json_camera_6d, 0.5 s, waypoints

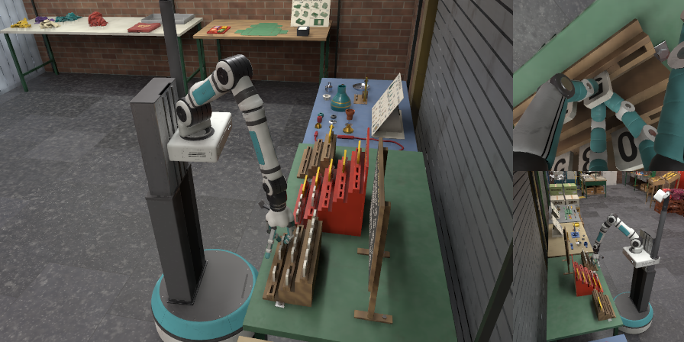R 101 258 1597, 14 85 51, 96 0 -27, 13, tips 0 -14 146, 111 -36 131, 8 12 147, -9 12 146, -111 -36 131. Base. Camera 1144, -5 -84 -54
{"arm": {"position": [0.101, 0.258, 1.597], "rotation": [0.227, -0.532, 0.816, 0.963, -0.001, -0.269], "gripper": 0.013, "thumb": [0.000, -0.014, 0.146], "index": [0.111, -0.036, 0.131], "middle": [0.008, 0.012, 0.147], "ring": [-0.009, 0.012, 0.146], "little": [-0.111, -0.036, 0.131]}, "base": [0.000, 0.000, 0.000]}

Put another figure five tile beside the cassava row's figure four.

{"arm": {"position": [0.101, 0.258, 1.597], "rotation": [0.228, -0.532, 0.816, 0.963, -0.001, -0.269], "gripper": 0.000, "thumb": [0.000, -0.008, 0.145], "index": [0.112, -0.036, 0.129], "middle": [0.004, 0.006, 0.145], "ring": [-0.005, 0.007, 0.145], "little": [-0.113, -0.036, 0.129]}, "base": [0.000, 0.000, 0.000]}
